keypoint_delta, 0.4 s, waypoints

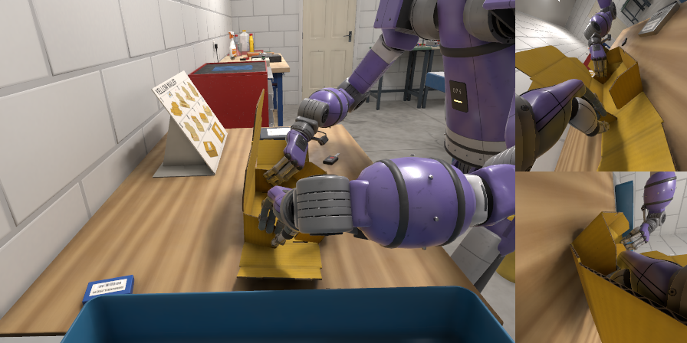R 26 374 804, -71 70 -5, 9 2 -100, 0, tips 14 40 123, 21 52 126, 3 50 125, -12 49 121. L 20 358 533, -35 89 29, 1 31 -95, 11, tips 15 -33 125, 21 -59 125, 4 -59 125, -12 -60 122. Base. Camera 1210, -2 39 92, 100 4 0

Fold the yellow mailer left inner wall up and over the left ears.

R498508500503504502503504503t505540475i498470482m501490495r501497499 L502480535500502494500500503t500499500i499498501m499498501r500500500 B500500500
